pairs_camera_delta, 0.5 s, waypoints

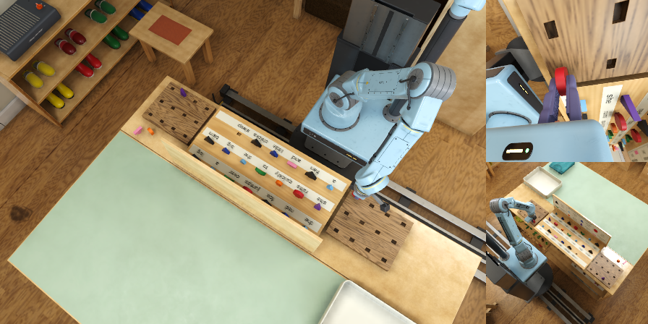R 415 121 1337, 6 37 93, -56 78 -27, 11. Base. Camera 1342, -6 -37 -93

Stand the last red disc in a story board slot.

position x=-9 y=-20 z=-38 grip=-11 | base forward=+0 left=+0 turn_left=+0.0
